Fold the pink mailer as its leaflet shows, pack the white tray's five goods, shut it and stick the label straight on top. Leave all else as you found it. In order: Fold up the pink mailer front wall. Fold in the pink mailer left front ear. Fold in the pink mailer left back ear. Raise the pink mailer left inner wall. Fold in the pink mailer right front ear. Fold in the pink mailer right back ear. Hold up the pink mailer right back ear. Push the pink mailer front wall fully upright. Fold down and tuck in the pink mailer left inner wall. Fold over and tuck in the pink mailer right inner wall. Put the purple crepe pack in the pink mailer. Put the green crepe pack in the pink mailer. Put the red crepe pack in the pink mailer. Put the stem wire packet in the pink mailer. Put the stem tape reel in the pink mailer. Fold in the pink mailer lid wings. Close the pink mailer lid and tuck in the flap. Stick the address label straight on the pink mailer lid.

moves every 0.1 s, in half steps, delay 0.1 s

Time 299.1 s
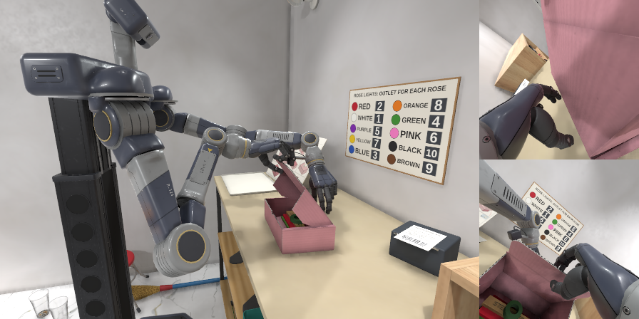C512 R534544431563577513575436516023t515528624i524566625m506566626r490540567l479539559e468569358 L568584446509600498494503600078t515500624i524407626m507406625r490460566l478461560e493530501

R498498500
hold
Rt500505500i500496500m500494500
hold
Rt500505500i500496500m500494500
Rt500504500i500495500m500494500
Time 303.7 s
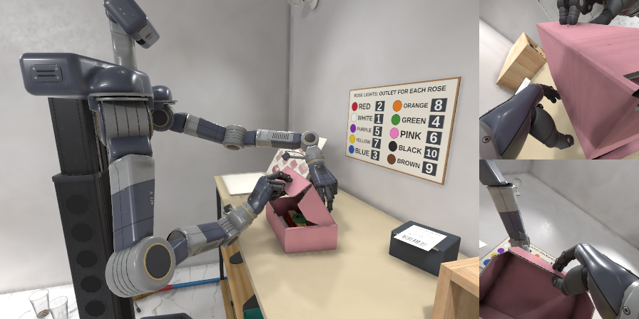C512 R536561431594503533503400501017t515534624i524564626m509568627r490543557l478541552e453569346 L568583447509600498492503600078t515500624i525406626m507406625r490460566l478461560e493530501

R506508499494504519500t500487500i499517498m498511497r500499503
R504508498494504521500i499511498m497505498r500501504l500500502
R504506498493504525500m496499499l500501503
R504506496493504527500i499500500m496494500r500500503l500500504 Li502498499
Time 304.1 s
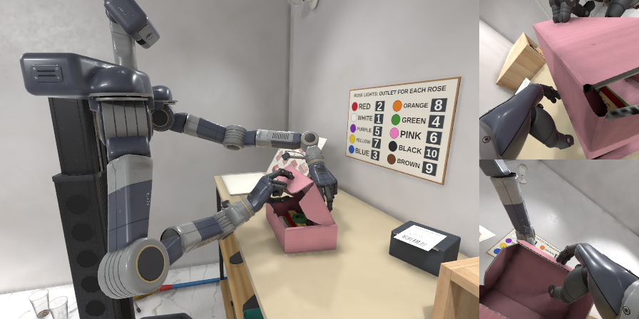C512 R536563431594516531515401505052t515517624i523583624m508586624r490541562l479539556e451568344 L568583447509600498492503600078t515500624i525406626m507406625r490460566l478461560e493530501

R504508496493506529500i500497501m497490500r500500502l500500502e471508505
R504508496491506529500i501493501m498487500l500500501e469512511
R504508496493504529500i501493501m499485500r500499501 Li501499500
R502508496493504529500i501495501m500486500l501500501
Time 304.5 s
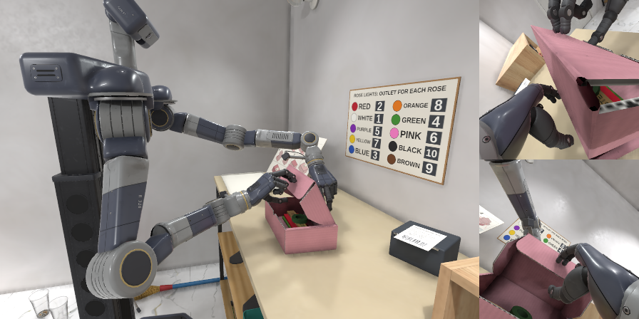C512 R536564431590535526534407510051t515517624i523581624m504585624r490541565l478539559e445570345 L568584447509600498493503600078t515500624i525406625m507406625r490460566l478461560e493530501

R500502498493504527500m500490500r500499501
R500496498493504525500
R498496500496502520500m500498501
Rm502503501
